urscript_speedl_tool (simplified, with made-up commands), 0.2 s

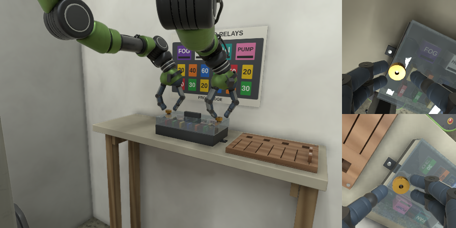R 178 166 776, -6 100 -1, -99 -6 -13, 29, tips 0 -24 145, 12 23 147, -12 23 147. L -4 166 895, -6 100 2, 97 6 -25, 30, tips 0 24 145, 12 -23 147, -12 -23 147. Base. Camera 1118, 0 22 98, 100 -1 0

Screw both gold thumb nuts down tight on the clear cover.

right: speedl(in_tool([-0.006, 0.000, 0.010, -0.04, 0.07, -1.68]), a=5)
right: rq_move(195)
right: set_thumb([0.000, 0.000, 0.000])
right: set_index([0.000, 0.000, 0.000])
right: set_middle([0.000, 0.000, 0.000])
left: speedl(in_tool([0.007, -0.002, 0.010, 0.02, -0.12, -1.71]), a=5)
left: rq_move(194)
left: set_thumb([0.000, 0.000, 0.000])
left: set_index([0.000, 0.000, 0.000])
left: set_middle([0.000, 0.000, 0.000])
set_base([0.000, 0.000, 0.00])
